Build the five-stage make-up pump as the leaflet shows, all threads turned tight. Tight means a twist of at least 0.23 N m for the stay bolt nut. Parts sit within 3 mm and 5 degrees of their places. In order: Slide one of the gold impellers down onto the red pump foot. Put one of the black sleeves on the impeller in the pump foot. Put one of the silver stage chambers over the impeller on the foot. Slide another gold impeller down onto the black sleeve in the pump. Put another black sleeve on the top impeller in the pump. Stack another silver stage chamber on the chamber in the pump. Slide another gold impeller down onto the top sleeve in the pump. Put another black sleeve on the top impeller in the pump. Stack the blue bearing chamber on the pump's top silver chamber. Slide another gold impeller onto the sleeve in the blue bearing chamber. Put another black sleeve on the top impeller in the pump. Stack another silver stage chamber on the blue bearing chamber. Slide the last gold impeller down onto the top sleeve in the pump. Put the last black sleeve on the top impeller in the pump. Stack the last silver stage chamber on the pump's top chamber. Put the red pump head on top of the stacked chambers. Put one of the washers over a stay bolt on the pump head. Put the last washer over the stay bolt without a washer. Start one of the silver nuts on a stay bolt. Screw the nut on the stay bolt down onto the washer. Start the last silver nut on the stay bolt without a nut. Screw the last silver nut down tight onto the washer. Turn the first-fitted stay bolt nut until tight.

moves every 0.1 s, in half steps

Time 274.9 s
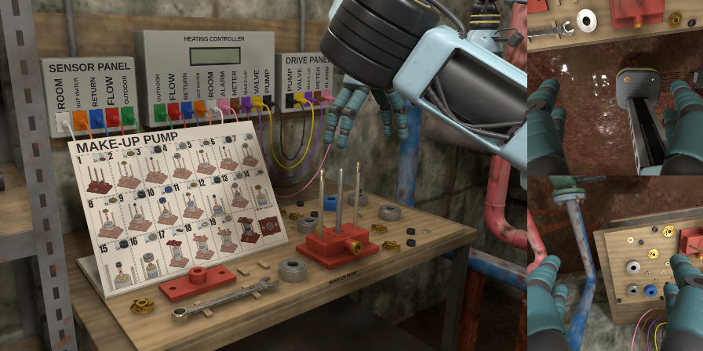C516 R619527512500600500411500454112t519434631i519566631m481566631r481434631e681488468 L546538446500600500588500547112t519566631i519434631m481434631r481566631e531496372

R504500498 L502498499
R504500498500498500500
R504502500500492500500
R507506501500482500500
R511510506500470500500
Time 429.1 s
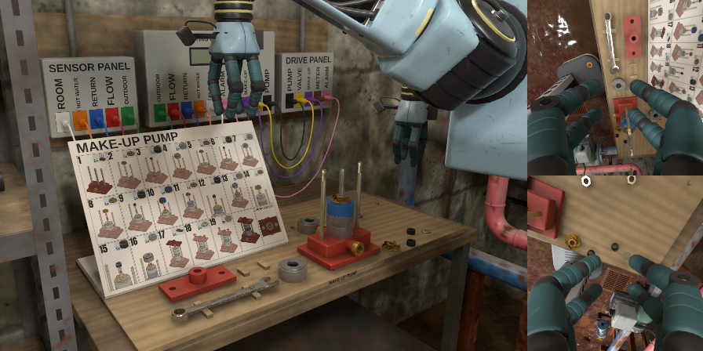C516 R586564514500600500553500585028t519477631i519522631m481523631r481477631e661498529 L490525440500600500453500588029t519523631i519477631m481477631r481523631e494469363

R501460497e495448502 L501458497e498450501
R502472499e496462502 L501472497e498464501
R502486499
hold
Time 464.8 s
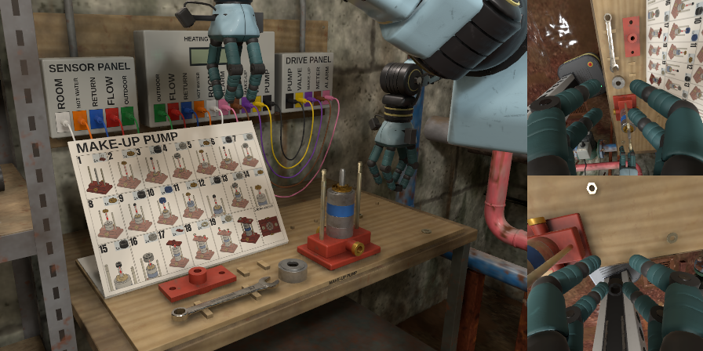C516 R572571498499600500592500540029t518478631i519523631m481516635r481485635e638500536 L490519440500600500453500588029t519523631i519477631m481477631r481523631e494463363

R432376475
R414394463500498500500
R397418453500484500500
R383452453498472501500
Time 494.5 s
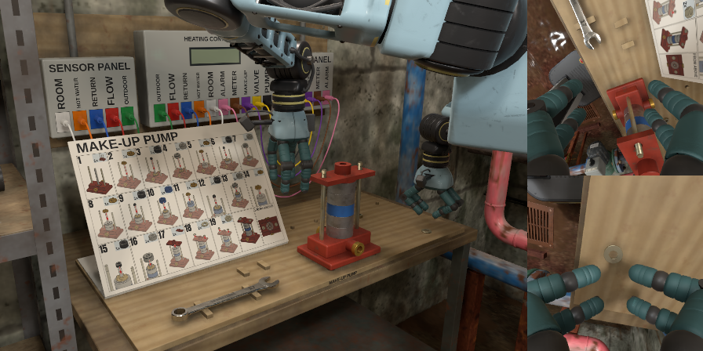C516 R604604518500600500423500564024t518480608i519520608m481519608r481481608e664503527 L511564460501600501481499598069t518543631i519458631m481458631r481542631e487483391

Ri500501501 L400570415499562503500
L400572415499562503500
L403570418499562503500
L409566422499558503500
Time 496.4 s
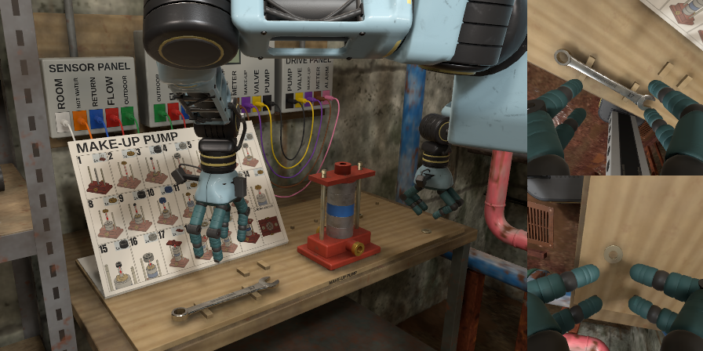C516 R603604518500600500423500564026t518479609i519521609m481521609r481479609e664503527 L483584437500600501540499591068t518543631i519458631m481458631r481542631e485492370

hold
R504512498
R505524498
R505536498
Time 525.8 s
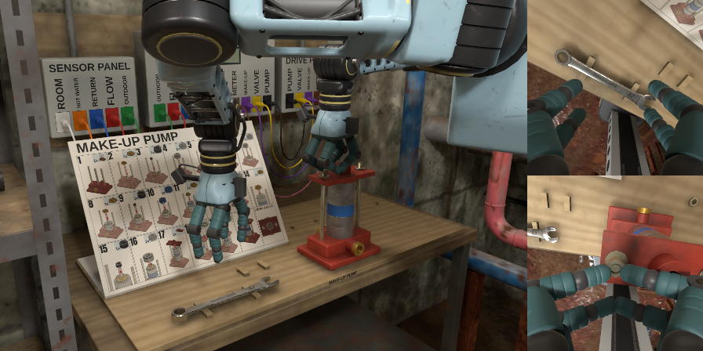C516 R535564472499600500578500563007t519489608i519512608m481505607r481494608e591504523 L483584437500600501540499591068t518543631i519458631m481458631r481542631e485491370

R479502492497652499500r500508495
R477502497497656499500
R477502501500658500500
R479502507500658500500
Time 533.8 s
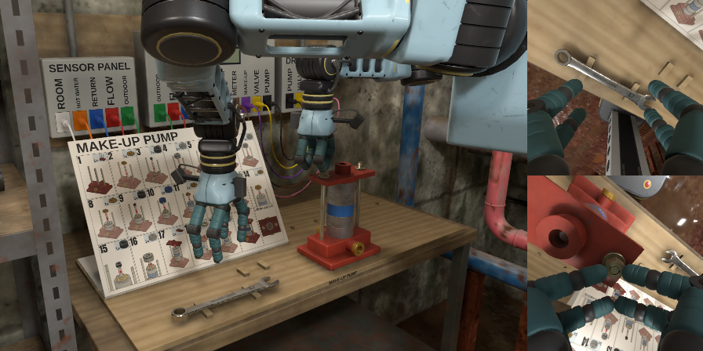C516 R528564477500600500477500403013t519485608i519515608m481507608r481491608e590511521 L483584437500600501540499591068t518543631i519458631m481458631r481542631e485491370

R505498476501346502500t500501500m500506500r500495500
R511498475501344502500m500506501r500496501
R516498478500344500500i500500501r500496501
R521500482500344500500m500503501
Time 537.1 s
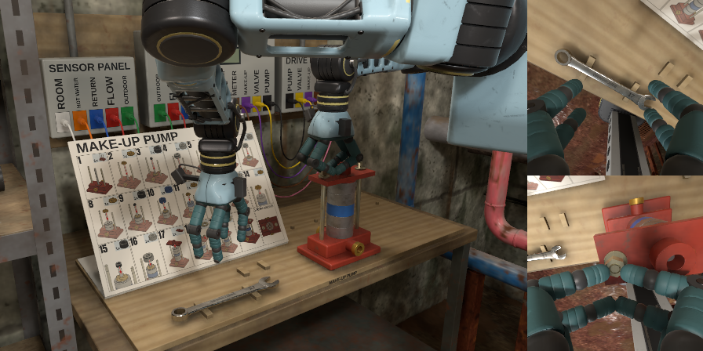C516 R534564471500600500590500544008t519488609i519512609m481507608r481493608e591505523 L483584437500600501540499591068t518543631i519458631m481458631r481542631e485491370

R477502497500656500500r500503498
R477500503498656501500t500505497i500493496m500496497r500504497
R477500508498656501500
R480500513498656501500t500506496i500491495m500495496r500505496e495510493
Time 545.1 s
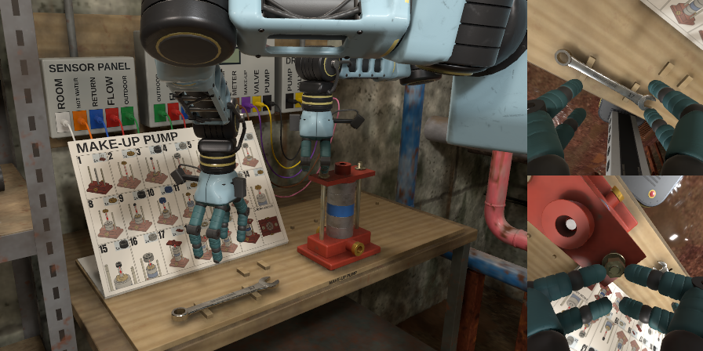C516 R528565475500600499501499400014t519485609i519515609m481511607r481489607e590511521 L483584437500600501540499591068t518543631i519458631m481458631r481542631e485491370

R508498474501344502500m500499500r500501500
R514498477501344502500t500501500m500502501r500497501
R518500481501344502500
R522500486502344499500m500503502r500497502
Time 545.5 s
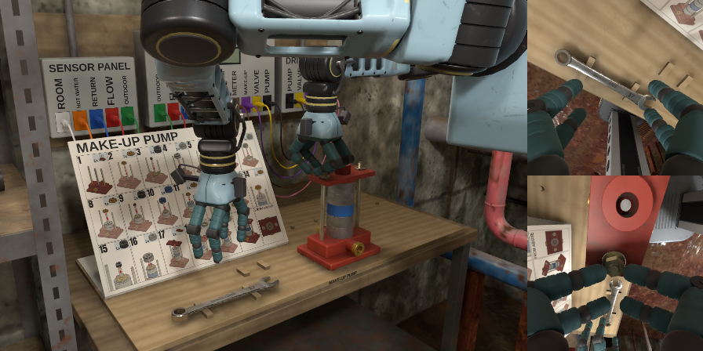C516 R529565472499600500579500439013t519485609i519515609m481513607r481487607e589509520 L483584437500600501540499591068t518543631i519458631m481458631r481542631e485491370

R525500491502344499500
R527498497500344500500m500501501
R527498501500344500500
R527498506500344500500
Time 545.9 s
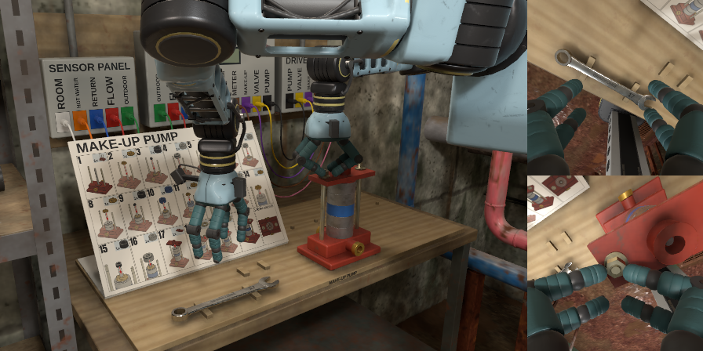C516 R533565471500600500597500524013t519485609i519515609m481514608r481486609e590506522 L483584437500600501540499591068t518543631i519458631m481458631r481542631e485491370

R526500510501346502500
R518500512501376502500
R512500508500424500500
hold
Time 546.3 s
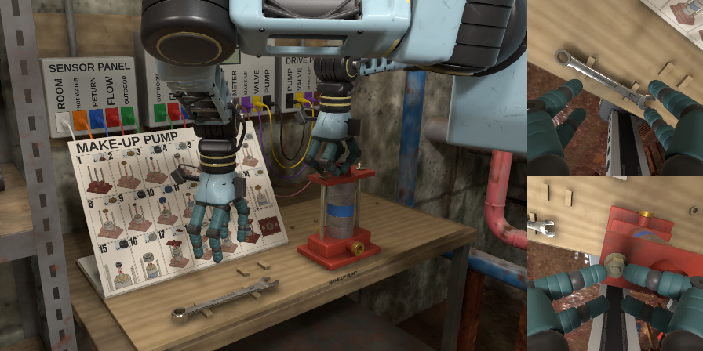C516 R536565473500600500563500578013t519485609i519515609m481514608r481486609e592504524 L483584437500600501540499591068t518543631i519458631m481458631r481542631e485491370

hold
R502498499500498500500
hold
hold
R504500500t500505500i500495500m500496500r500504500
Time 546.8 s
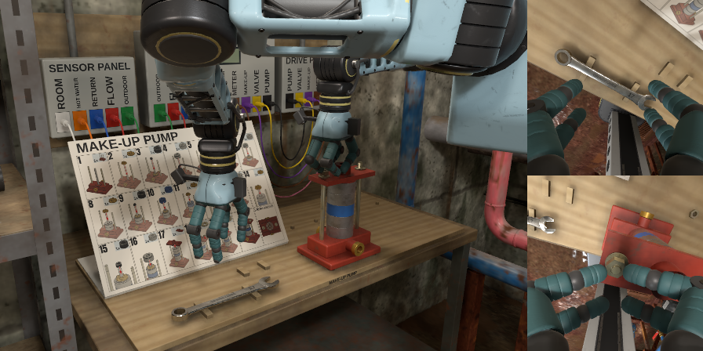C516 R536564473500600500561500579013t519486609i519515609m481514608r481486609e592504524 L483584437500600501540499591068t518543631i519458631m481458631r481542631e485491370

R504502500500502500500m500496500
R503502501500504500500t500505500i500498500m500496500r500505500
R502502499t500499500i500501500m500496500r500505500
R502504499500504500500m500496501
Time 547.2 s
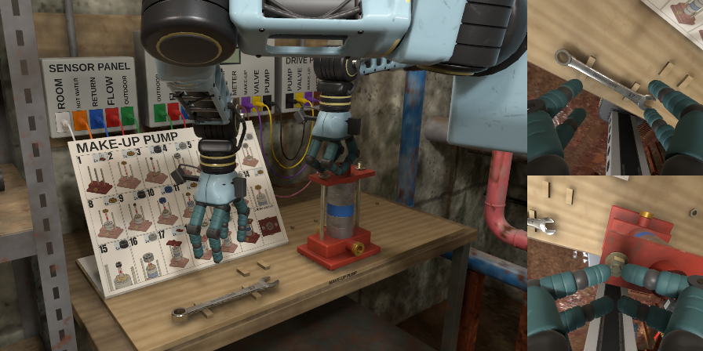C516 R536564472500600500562500578008t519489609i519513609m481510608r481491609e592504524 L483584437500600501540499591068t518543631i519458631m481458631r481542631e485491370

R502504499500512500500i500501500m500496501r500505501
R498502495498552501500m500496500
R492502491498598501500t500502499i500497499m500498498r500502498
R484502489498634501500t500503499m500498497r500502497
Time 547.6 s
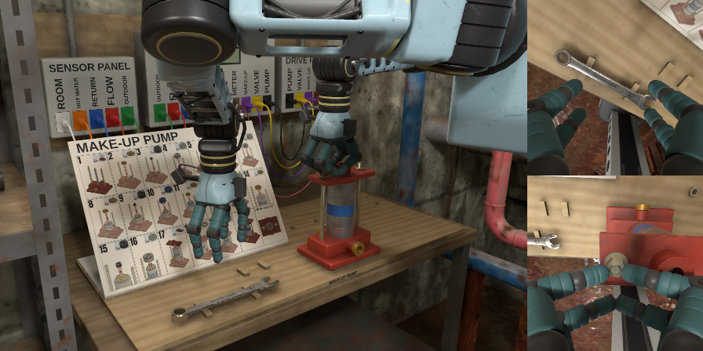C516 R535565472499600500579501562009t519488609i519513608m481507610r481494610e592505523 L483584437500600501540499591068t518543631i519458631m481458631r481542631e485491370

R482502493499650498500t500504498i500495498m500497496r500503496
R479502496499656498500
R479502503499658498500t500504498i500494497m500496497r500504497
R480502509500658500500t500505498r500504497
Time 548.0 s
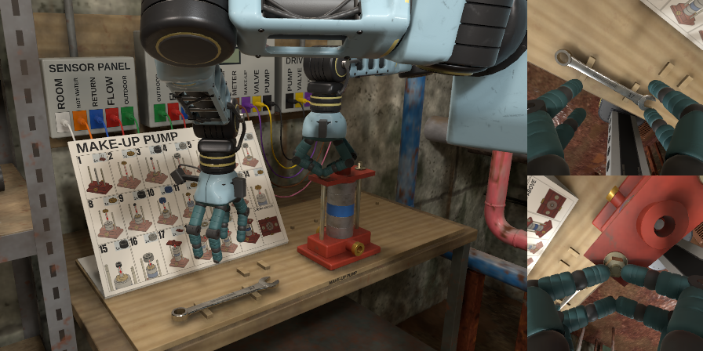C516 R531564471500600500595500469009t519488609i519513608m481506608r481494608e589507521 L483584437500600501540499591068t518543631i519458631m481458631r481542631e485491370

R483502512500656500500t500505497i500493496m500495496r500505496
R486502517498656501500
R492502521498656501500t500506497i500492495m500494496r500506496e504512500
R495502524498658501500
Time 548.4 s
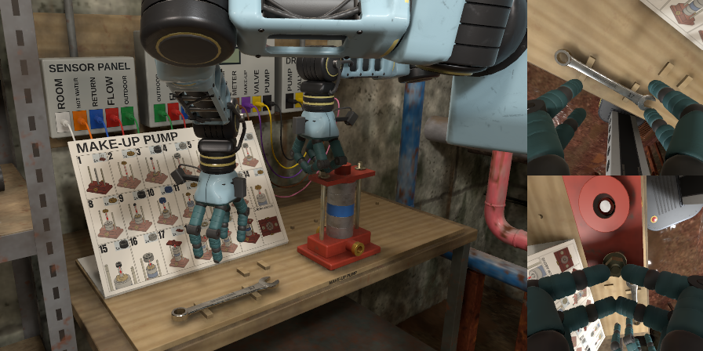C516 R528564474500600500536500407009t519488609i519513609m481506607r481495607e589510520 L483584437500600501540499591068t518543631i519458631m481458631r481542631e485491370

R501502523500658500500t500507496i500490494m500493495r500507495
R506502524500658500500
R511502521500648500500
R511502515500606500500
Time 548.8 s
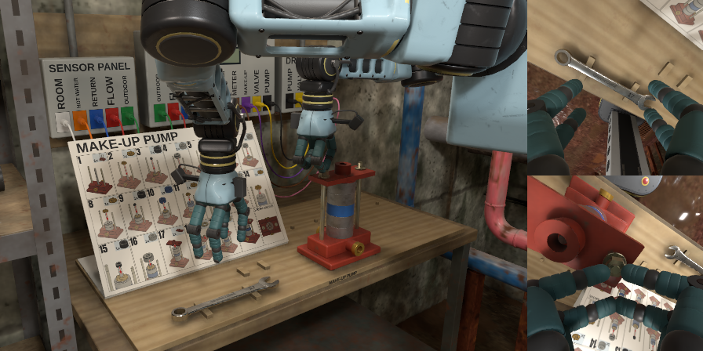C516 R528565478500600500451500413008t519488609i519513609m481506607r481495607e591512521 L483584437500600501540499591068t518543631i519458631m481458631r481542631e485491370

R508502508500560500500
R505502502
hold
hold
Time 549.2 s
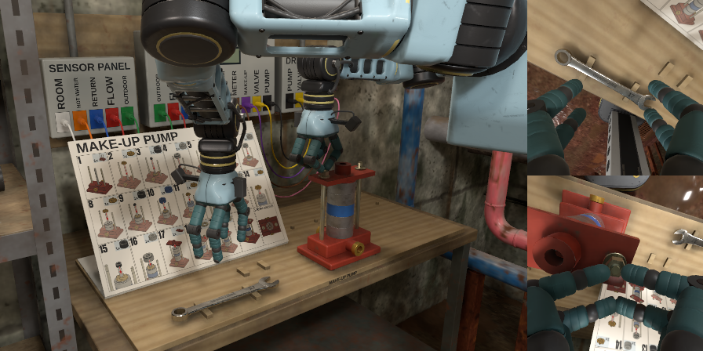C516 R529565479500600500438500422008t519488609i519513609m481506607r481495607e592513521 L483584437500600501540499591068t518543631i519458631m481458631r481542631e485491370

hold
R504502498500498500500t500503498i500495497m500497498r500503498
R504502498500490500500t500501500i500501500m500499500r500499500
R499502492500448500500t500498500i500502500m500502500r500498500
R495500485501402502500t500496500i500504500m500503500r500497500
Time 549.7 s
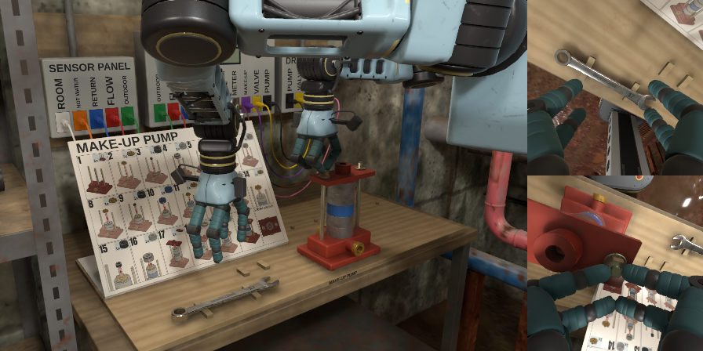C516 R528565478500600499450500413010t519488609i519514609m481507608r481493608e592513521 L483584437500600501540499591068t518543631i519458631m481458631r481542631e485491370

R495500478501364502500
R500498476501350502500i500501500
R507498475500344500500t500501500i500499500m500505500r500495500
R511500475500344500500t500501500i500498500m500505501r500494501
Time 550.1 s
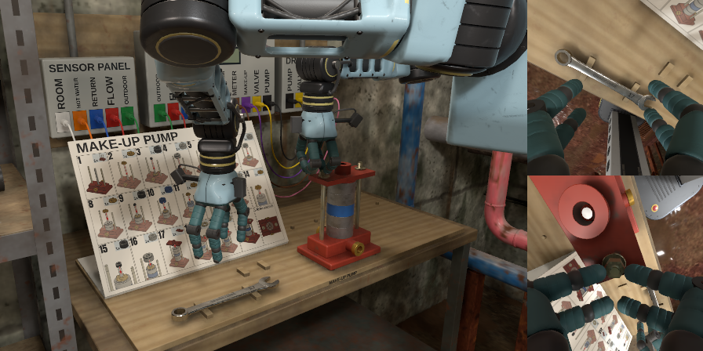C516 R528565474500600499532499405014t519485609i519516609m481511608r481490608e590511520 L483584437500600501540499591068t518543631i519458631m481458631r481542631e485491370

R515498478501344502500
R519500483501344502500
R523498488501344502500
R527500492500344500500
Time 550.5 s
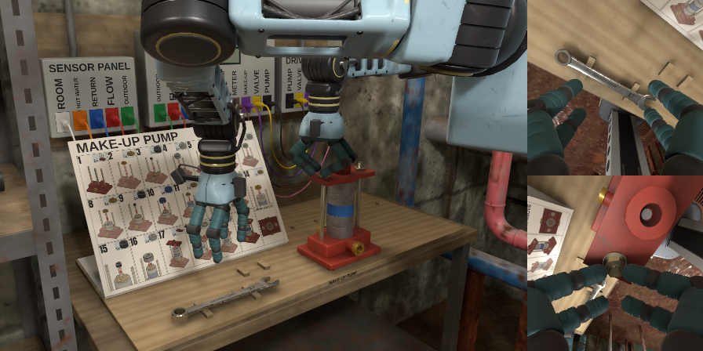C516 R530565471500600500590500456013t519485609i519515609m481514609r481486609e589508521 L483584437500600501540499591068t518543631i519458631m481458631r481542631e485491370

R527500497500344500500
R527500501500344500500
R526500508501344502500
R523498514501352502500
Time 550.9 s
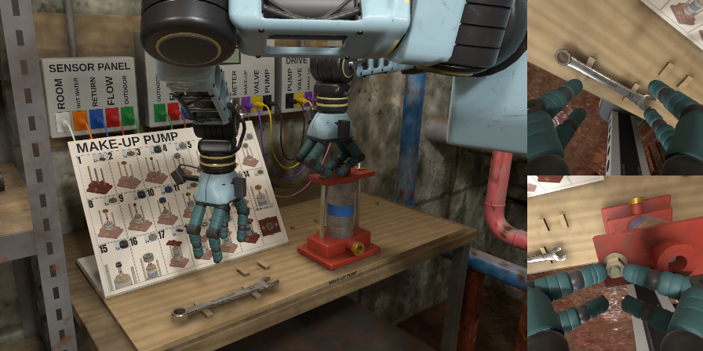C516 R535565472500600500585500553013t519485609i519514609m481514609r481486609e591505523 L483584437500600501540499591068t518543631i519458631m481458631r481542631e485491370

R517498510501394502500
R510500507500442500500
hold
hold
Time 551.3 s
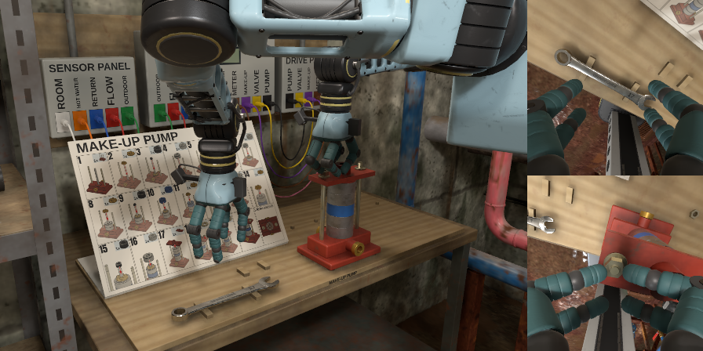C516 R536565473500600500561501579013t519485609i519514609m481514609r481486609e593504524 L483584437500600501540499591068t518543631i519458631m481458631r481542631e485491370

hold
hold
R504498498500502500500t500505500i500495500m500495500r500505500
hold
R502500499500504500500t500499500i500500501
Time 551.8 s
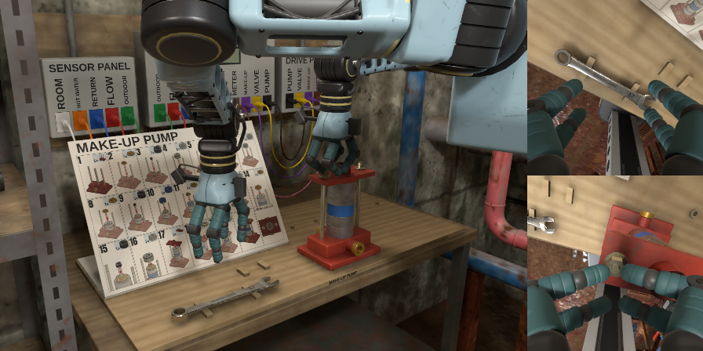C516 R536564473500600500561500579008t519488610i519513609m481510609r481489609e593504524 L483584437500600501540499591068t518543631i519458631m481458631r481542631e485491370

Rt500498500i500501500m500495500r500505500
R502504499500504500500m500495501r500505501
R502502499500512500500r500505500
R498502495500552500500t500502499i500498499m500499499r500501499
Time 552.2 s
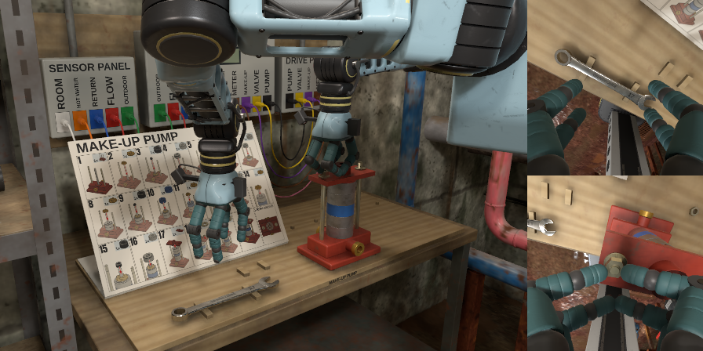C516 R536565473500600500565500576011t519486609i519513608m481506610r481493610e592504524 L483584437500600501540499591068t518543631i519458631m481458631r481542631e485491370

R491500489500598500500t500503498i500496498m500498496r500502496
R484500489500634500500m500498496
R479502492500650500500t500503499i500495498m500497497r500503497
R477502497500656500500m500497498r500503498
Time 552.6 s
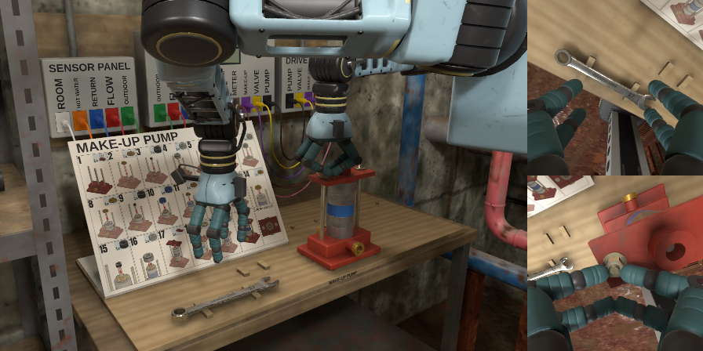C516 R533565471500600500599500513009t519487608i519513608m481506607r481493607e590506522 L483584437500600501540499591068t518543631i519458631m481458631r481542631e485491370

R477502501498658501500t500504498i500494497m500496498r500504498
R479502507498658501500i500493496e492512491
R481502512498658501500i500492496m500495497r500505497
R486502517498656501500
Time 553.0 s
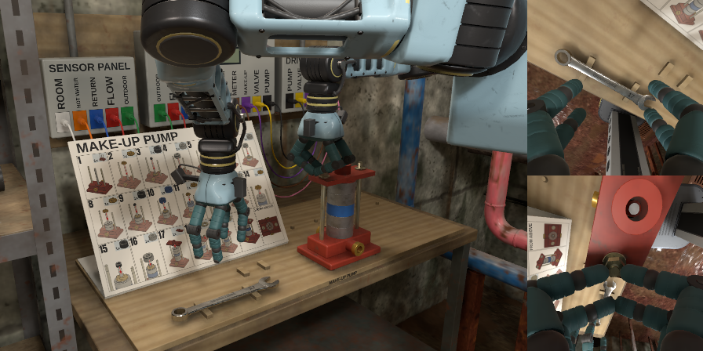C516 R529565472500600500572500431009t519487609i519512608m481506608r481494608e589508520 L483584437500600501540499591068t518543631i519458631m481458631r481542631e485491370

R489502520498656501500t500505497i500491495m500494496r500506496
R495502524500656500500
R500502526500658500500t500507496i500491494m500493495r500507495
R507502525499658498500
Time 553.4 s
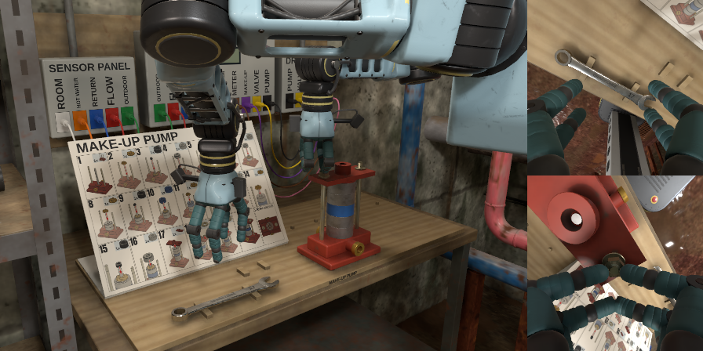C516 R528565475500600500502500400009t519487609i519512609m481505607r481494607e590511520 L483584437500600501540499591068t518543631i519458631m481458631r481542631e485491370

R510502524498648501500
R512502517498606501500
R508502509500558500500
hold
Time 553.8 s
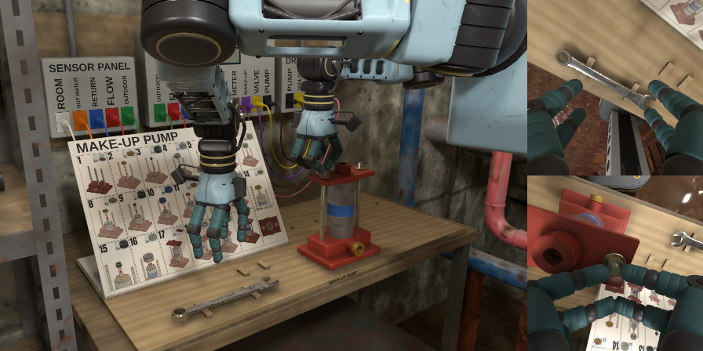C516 R529565478500600499439499421009t519487609i519512609m481505607r481494607e592514521 L483584437500600501540499591068t518543631i519458631m481458631r481542631e485491370

hold
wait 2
Rt500503498i500495497m500497498r500504498
R502500499501492502500t500499500i500499500m500499500r500499500
R499500494501450502500t500498500i500502500m500502500r500498500
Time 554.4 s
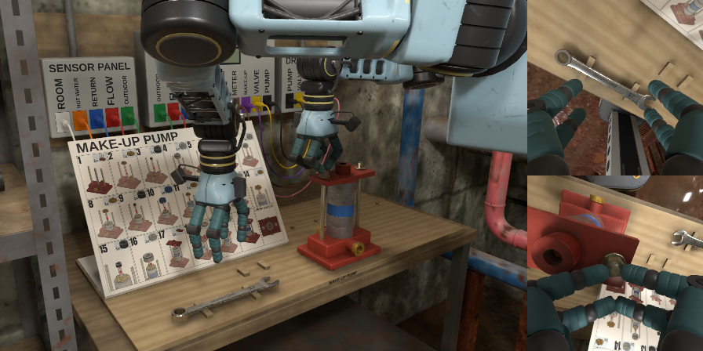C516 R528565478500600500440500420009t519487609i519512609m481506608r481493608e592514521 L483584437500600501540499591068t518543631i519458631m481458631r481542631e485491370

R496500486501400502500t500497500i500503500m500503500r500497500
R497500479500364500500r500498499
R500498476501348502500t500501500
R504498474501346502500t500501500i500499500m500506500r500495500
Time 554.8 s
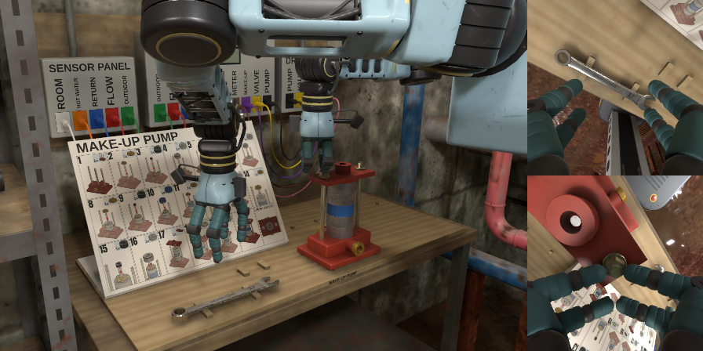C516 R528565475500600500510500400014t519485609i519515609m481509608r481491607e590511521 L483584437500600501540499591068t518543631i519458631m481458631r481542631e485491370

R511498475501344502500i500499500r500495501
R515498478501344502500m500505500
R521500482502344499500m500503501
R523498488500344500500
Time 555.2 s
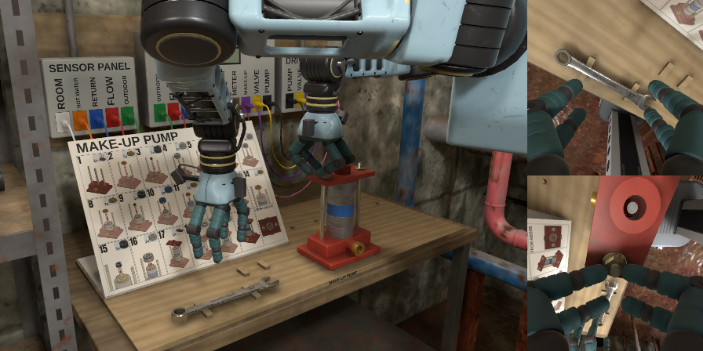C516 R530565472500600500584500446012t519486609i519514609m481514608r481486608e589509520 L483584437500600501540499591068t518543631i519458631m481458631r481542631e485491370

R526498491500344500500
R528500499500344500500r500499501
R527500501501352502500
R519500505501394502500
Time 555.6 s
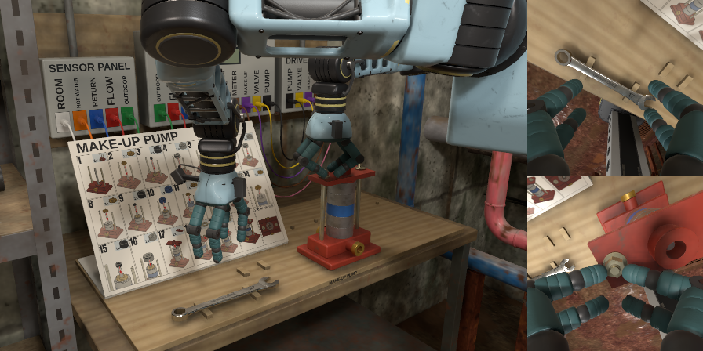C516 R534565471500600500595500530012t519486609i519514609m481514609r481486609e590506522 L483584437500600501540499591068t518543631i519458631m481458631r481542631e485491370

R512498503500442500500
hold
hold
R502500499
hold
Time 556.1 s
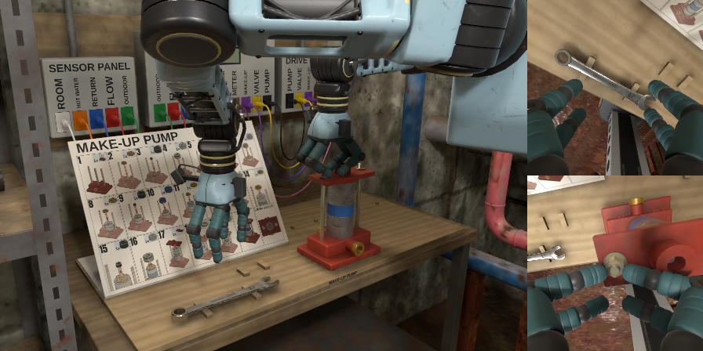C516 R534565471500600500589500545012t519486609i519514609m481514609r481486609e591505523 L483584437500600501540499591068t518543631i519458631m481458631r481542631e485491370

Rt500504500i500495500m500495500r500505500
R502500499500502500500
Rt500505500m500495500r500505500
R502502499500504500500t500499500i500501500m500495500r500505500
